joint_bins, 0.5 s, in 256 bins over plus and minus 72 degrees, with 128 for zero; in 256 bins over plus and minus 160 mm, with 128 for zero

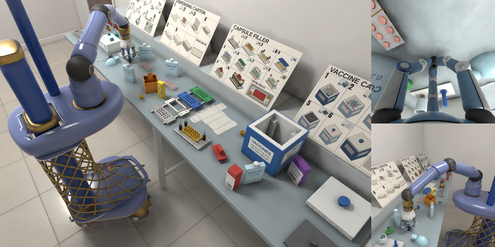R joints -45 64 1 60 -2 55 -80, 486 435 31, 2 0 -100, -60 80 -1, 9, tips 0 -12 146, 12 7 146, -11 5 145. Torso joints 562. Base. Camera -156 -1031 906, 44 57 -69, 79 -61 0

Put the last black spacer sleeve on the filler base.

130 110 128 147 129 119 132 0 128 128 128 128 128 128 128 128 128 128 128 128 128
